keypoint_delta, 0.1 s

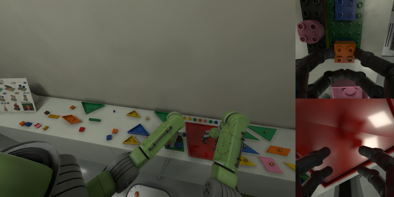R 397 644 257, -1 100 0, 74 0 -67, 44, tips 18 -30 146, 18 30 146, -18 29 146, -18 -29 146. L 136 678 283, 0 100 1, -17 1 -99, 25, tips 19 20 146, 18 -21 146, -18 -5 141, -18 5 141. Base. Camera 727, 0 70 72, 100 0 0

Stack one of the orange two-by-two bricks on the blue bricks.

R500500500503500498497500504t500500500i500500500m500499500r500500500 L499507500502499515497499486t500472486i500541479m500520488r500479488
